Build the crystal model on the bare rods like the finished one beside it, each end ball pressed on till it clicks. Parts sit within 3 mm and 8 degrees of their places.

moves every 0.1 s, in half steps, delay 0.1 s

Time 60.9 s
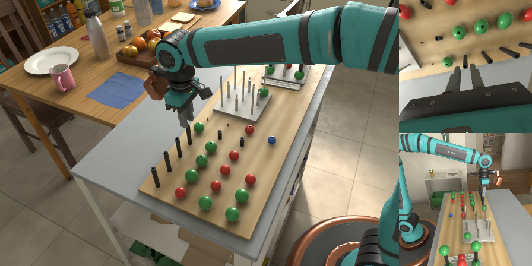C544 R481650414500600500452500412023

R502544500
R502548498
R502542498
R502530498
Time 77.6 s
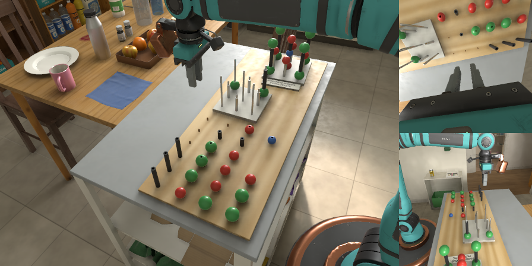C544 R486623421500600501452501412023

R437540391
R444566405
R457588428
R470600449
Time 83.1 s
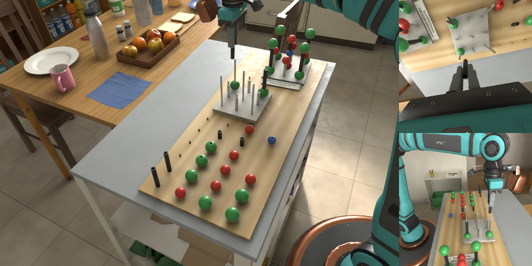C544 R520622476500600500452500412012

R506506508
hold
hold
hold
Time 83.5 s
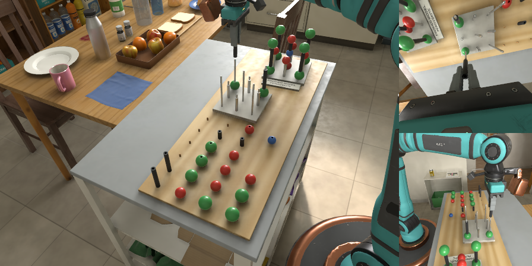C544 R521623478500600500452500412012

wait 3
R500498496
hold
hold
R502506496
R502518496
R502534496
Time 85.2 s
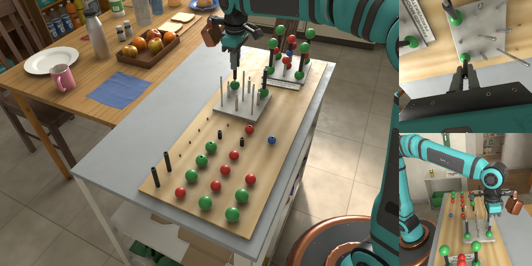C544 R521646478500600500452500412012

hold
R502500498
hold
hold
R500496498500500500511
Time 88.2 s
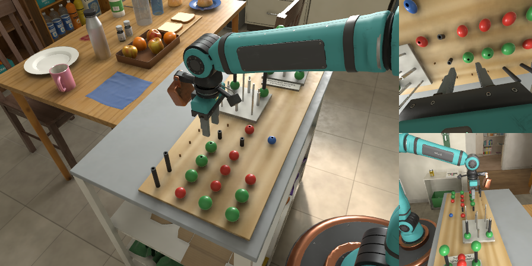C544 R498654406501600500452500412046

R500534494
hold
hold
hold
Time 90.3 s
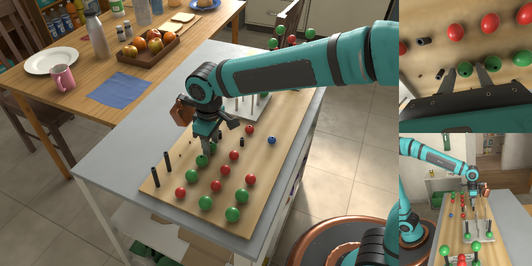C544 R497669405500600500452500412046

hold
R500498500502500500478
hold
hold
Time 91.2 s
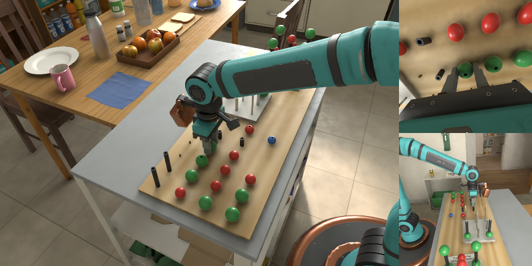C544 R497666406500600501452501412034

R508402504
R517382513
R527372527
R542380542500496500500
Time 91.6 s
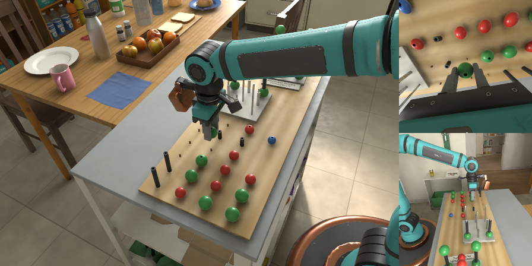C544 R499649407500600501452500412034

R555396554500488500500
R559420557500474500500
R561442559500464500500
R561460561500456498500
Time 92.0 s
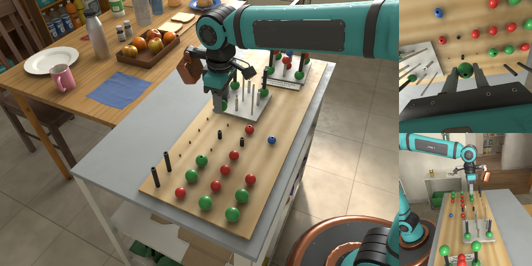C544 R508634416500600500463500407034

R567470567500454498500
R576478575500452500500
R580484578500452500500
R576490575502454500500
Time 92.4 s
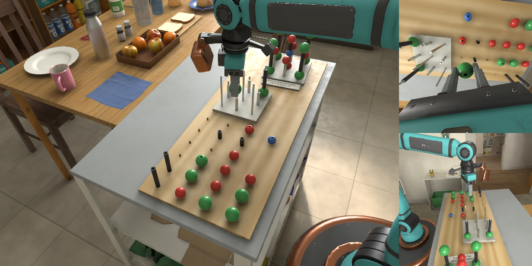C544 R520630428499600499489499401034

R565496565502458498500
R552500552502470498500
R542502542500480500500
R531506529500490500500
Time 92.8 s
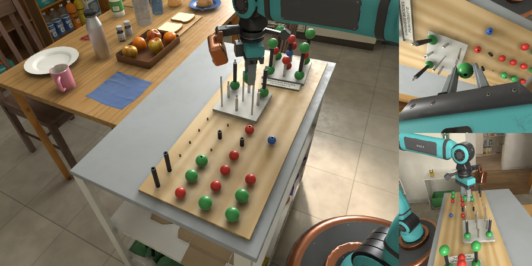C544 R530630438500600500509500400034

R519510517
hold
R504504502
R502500498
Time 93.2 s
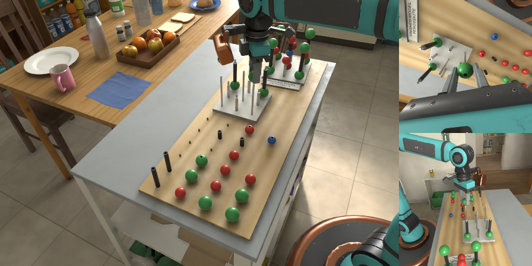C544 R532632440500600500511500401034

hold
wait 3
R500500498500500504500
R500506500500500506500
R502514500500500506500
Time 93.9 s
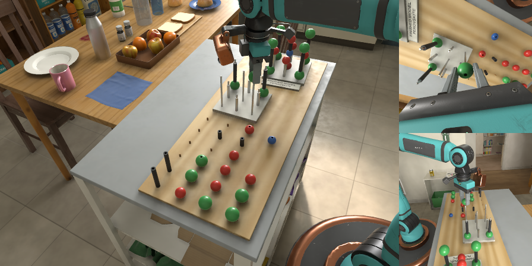C544 R532632440499600500511500401034

R502522500
R502536498
R500552498
R502572498
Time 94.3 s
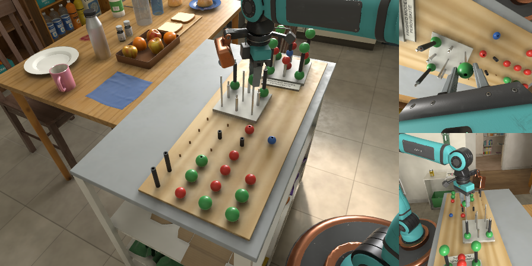C544 R532637441497600500511500401034

R502584498
R502584498
R502574498502500502500
R502554498
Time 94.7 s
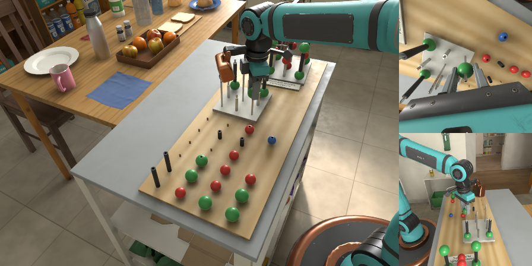C544 R532651441497600500511500401034

R502536498
R502518498
hold
hold
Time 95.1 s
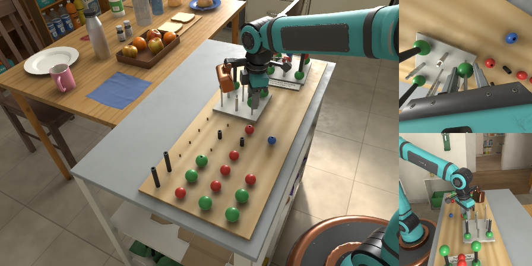C544 R532657441496600501511501401034

hold
R502496498500500500512
hold
hold
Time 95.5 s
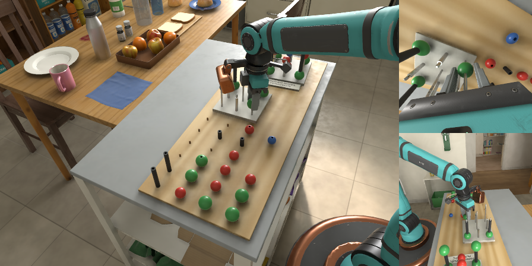C544 R532657440496600501511501401046

hold
R500496498
R500482498
R498468498
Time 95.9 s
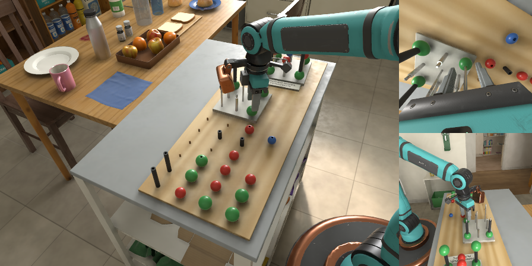C544 R532657441496600501511501401046

R490454490
R477452477
R452456458
R429466437500502500477
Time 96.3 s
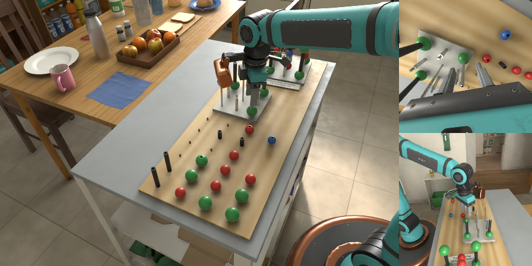C544 R529649438496600501511501401046

R414474426500510500500
R406480420498520498500
R404486416498530498500
R400490415498538498500
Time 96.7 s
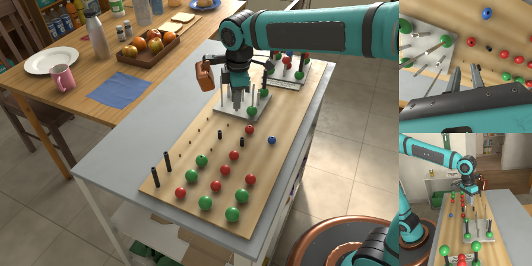C544 R514646426498600501502501400023

R398492411500540500500
R396492411500540500500
R394494409498538500500
R394498409498536500500
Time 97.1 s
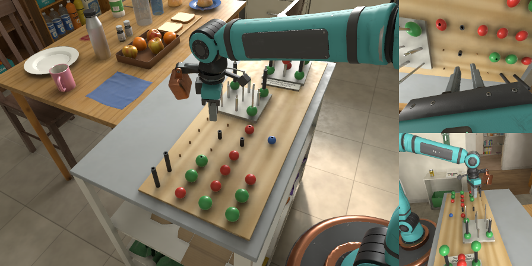C544 R496645412499600501480501402023

R394498411498534500500
R396500411498534498500
R404502418498534498500
R414504426498530500500
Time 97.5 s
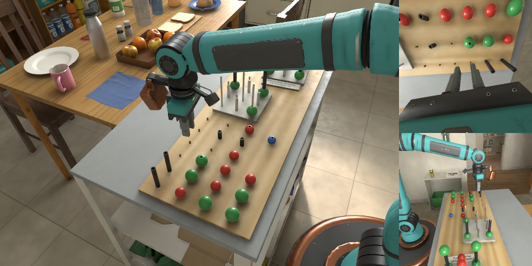C544 R478645398500600501461501408023

R429510439498522500500
R442514451
R462520466
R479518481
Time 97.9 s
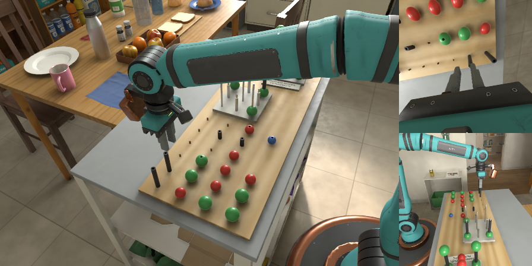C544 R468648389501600500452500412023

R494512492
R500506498
hold
hold
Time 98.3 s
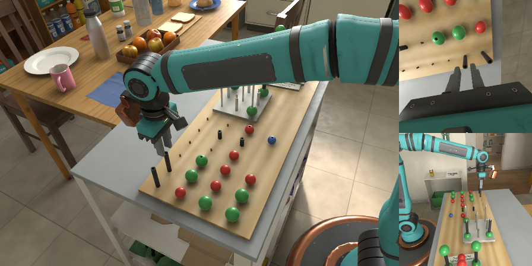C544 R467650388500600500452500412023

hold
R502512500
R502526500
R502542500
R502548500
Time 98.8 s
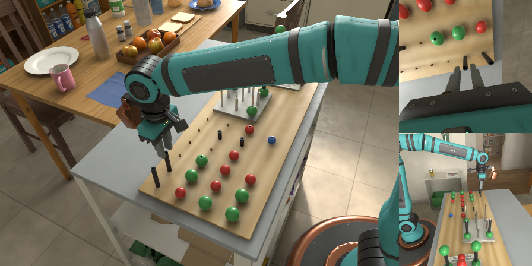C544 R467653388500600500452500412023

R502542500
R502530500
R502516498
hold
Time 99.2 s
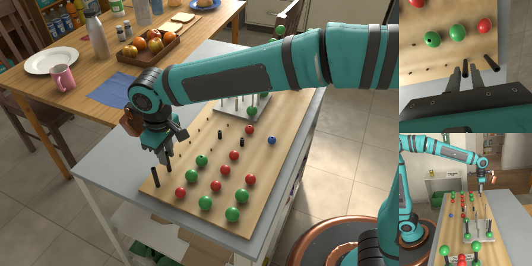C544 R467660388500600500452500412023

hold
hold
R502498500502500500477
hold
hold
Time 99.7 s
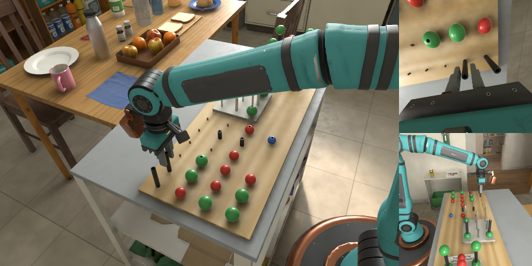C544 R467660388500600500452500412012

hold
R502488500
R502470500
R504442502
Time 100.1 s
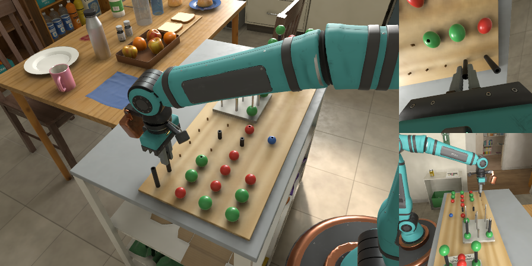C544 R467659388501600501452501412012

R508410506
R523390517
R539378530
R560384547
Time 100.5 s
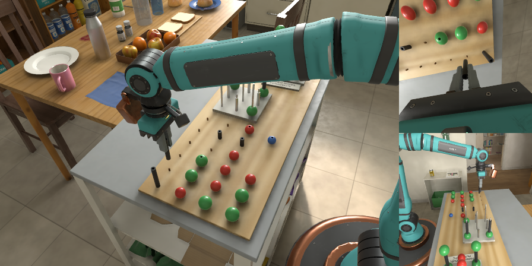C544 R469643390500600501452501412012

R577396563
R592414574500500500500
R602432581
R608448587
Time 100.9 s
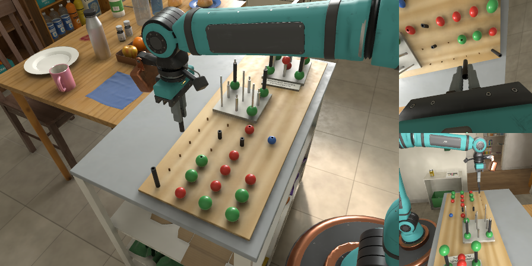C544 R483627401500600500452500412012

R612460591
R614472593
R616480593
R616488593
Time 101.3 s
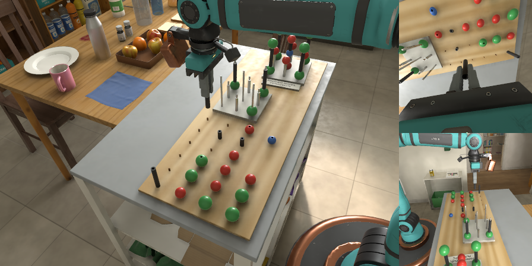C544 R502622416500600500452500412012

R616492593
R612496591
R606498587
R594502576
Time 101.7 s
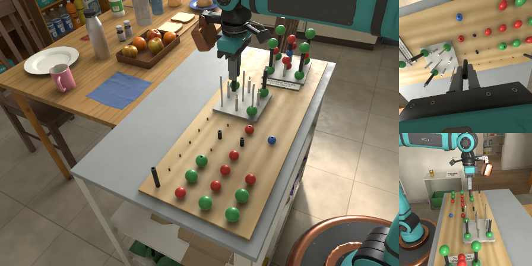C544 R521621431499600500452500412012

R579504562
R558506545
R535510528
R519510513
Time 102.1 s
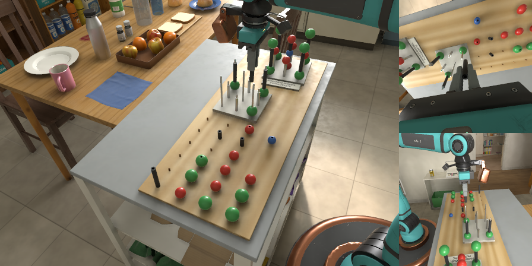C544 R532622440500600500452500412012

hold
hold
hold
hold
R500510498
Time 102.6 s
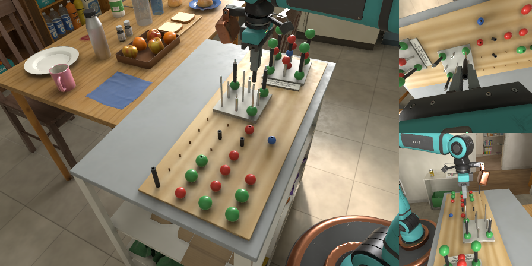C544 R533623440500600500452500412012

R502520498
R502536498
R502546498
R502568498
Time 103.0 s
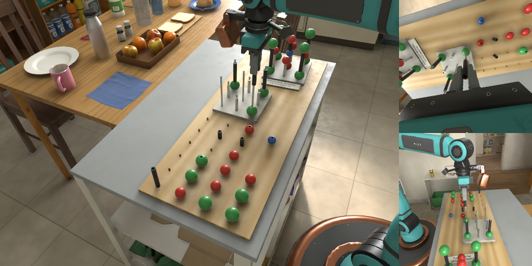C544 R533628440500600500452500412012

R500584498
R500588498
R502580498
R502560498
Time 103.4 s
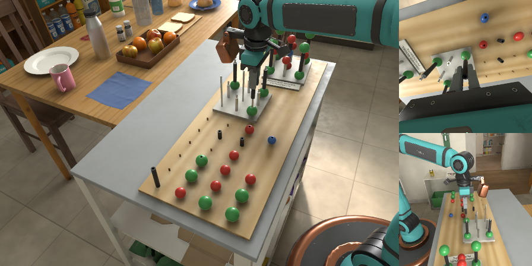C544 R532642441500600500452500412012

R502540498
R502520498
hold
hold
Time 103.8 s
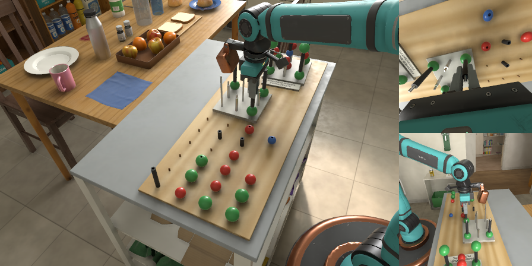C544 R532648440500600500452500412012

hold
R502498498500500500511
hold
hold
hold
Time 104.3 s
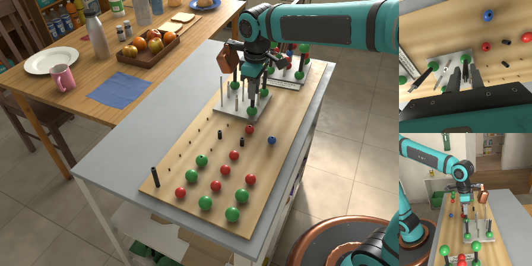C544 R533648440500600500452500412023

R500494498
R500478498
R500460498
R500436496
R496424490500500500523
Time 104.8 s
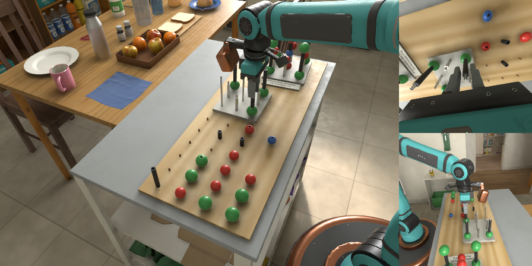C544 R532644440500600500452500412023

R477428469
R455444444
R432466417
R417482400
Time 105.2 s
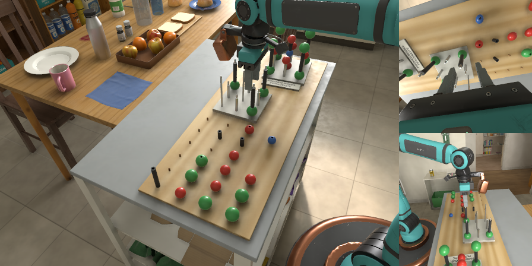C544 R528633435500600500452501412046

R409494390
R407504386
R407516386
R407528386
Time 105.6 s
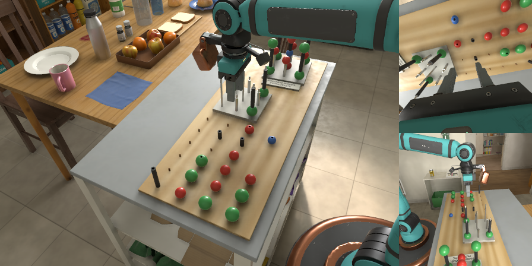C544 R512633418501600501452501412046

R411544390
R415558396
R428578411
R443592429
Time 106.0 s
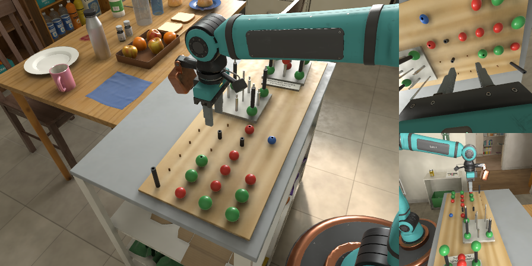C544 R497640400501600501452501412046

R462596452
R477586471
R489566486
R498546494
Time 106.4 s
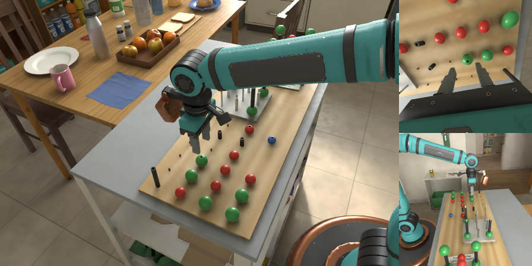C544 R490655393501600501452501412046

R500524498
hold
hold
hold
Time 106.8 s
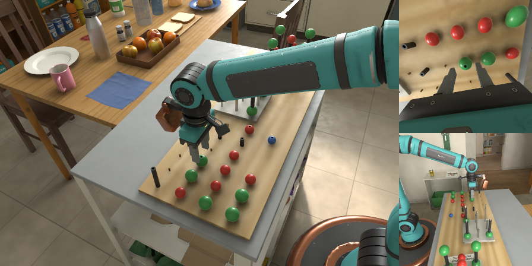C544 R490660392500600500452500412046

hold
R502510498
R502522498
R502536498
R502540500
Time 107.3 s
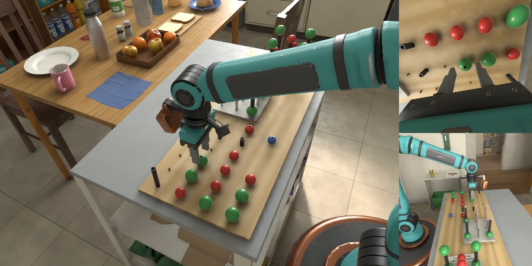C544 R490662392500600500452500412046

R502536500
R502526500
hold
R502504500
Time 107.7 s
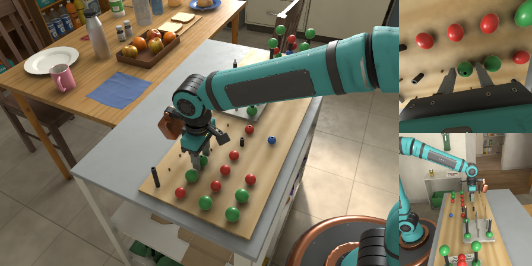C544 R490668392500600500452500412046

hold
R502498500500500500478
hold
hold
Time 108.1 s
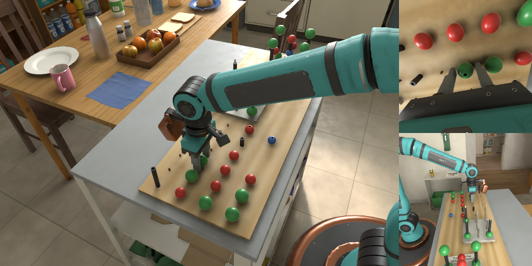C544 R490669392500600500452500412035

hold
R502496498
R502482498
R502462500
R502430504
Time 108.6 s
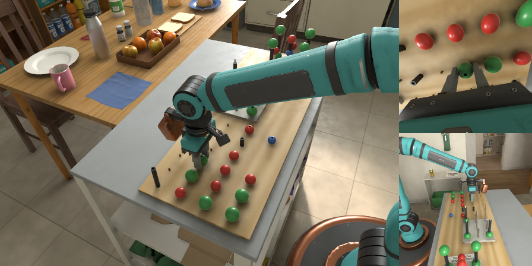C544 R490667392500600500452500412034

R502404510
R507386524
R514378539
R521384563
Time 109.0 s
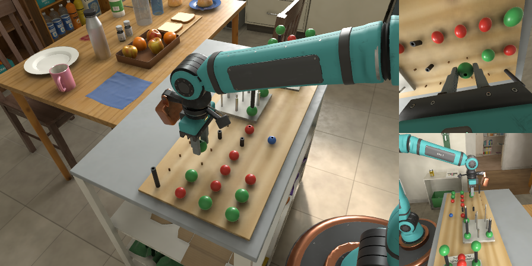C544 R491650395500600500452500412034

R526396585500500500500
R529416605
R533434617
R536452624
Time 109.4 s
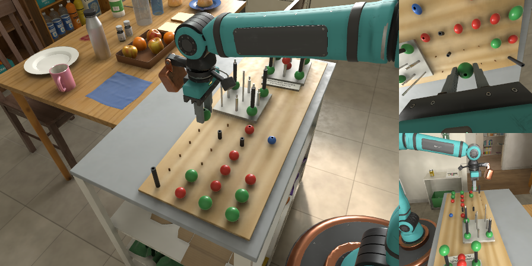C544 R496635411500600500452500412034

R538466630
R538478632
R538486632
R538492626
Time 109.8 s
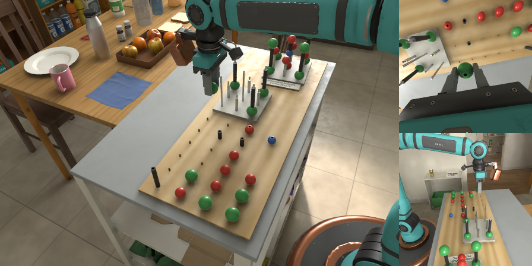C544 R502630433500600499452499412034

R535498614
R528502595
R521504573
R514506547
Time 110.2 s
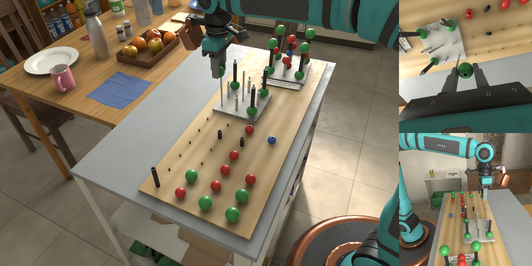C544 R507631450500600500452500412034

R509508526
R504508510
hold
hold
